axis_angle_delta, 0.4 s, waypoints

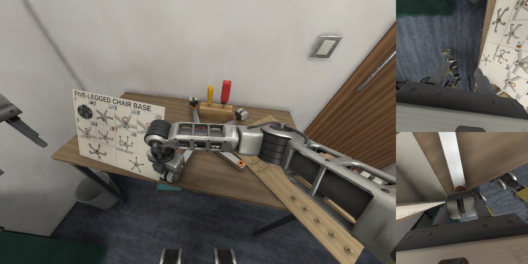R 350 104 73, 0 2 -100, -44 -90 -2, 49. L 271 362 307, -1 -1 -100, 91 -40 0, 62. Base. Head 0 46. Camera 120 0 529, 69 0 -72, 0 -100 0

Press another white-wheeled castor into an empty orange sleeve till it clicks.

right position: 0.0 -0.1 0.2; rotation: 0.69 0.71 -0.15 0.3; gripper: 6.4
left position: 0.0 0.0 0.0
base: 0.0 0.0 0.0
